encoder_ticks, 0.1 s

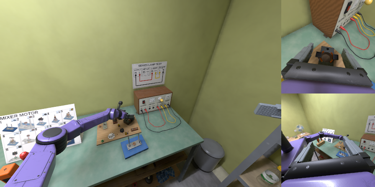R joints 141 101 83 128 146 69 -58, 322 -211 1365, 20 98 -7, 98 -20 1, 94. L joints 82 42 77 62 100 19 -17, 765 271 918, 75 -33 -57, -40 -92 0, 93. Torso joints 769. Base. Camera 138 19 1510, 85 19 -50, 22 -98 0
3653,3199,2989,3499,3714,2832,1389,94,2982,2529,2923,2755,3185,2261,1850,93,769,0,0,2048

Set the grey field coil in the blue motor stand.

3653,3199,2989,3498,3714,2832,1389,94,2955,2519,2933,2740,3196,2245,1834,93,769,0,0,2048
